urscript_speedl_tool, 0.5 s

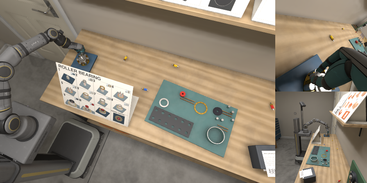R -416 930 645, -1 100 0, 100 1 -5, 3, tips 13 27 105, 13 49 105, 6 37 55. Base. Camera 1871, -5 93 36, 100 5 0

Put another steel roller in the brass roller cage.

speedl(in_tool([0.000, 0.000, 0.000, 0.00, 0.00, 0.00]), a=5)
rq_move(255)
set_thumb([-0.001, -0.005, 0.002])
set_index([-0.002, 0.005, 0.002])
set_middle([0.000, 0.000, 0.000])
set_base([0.000, 0.000, 0.000])
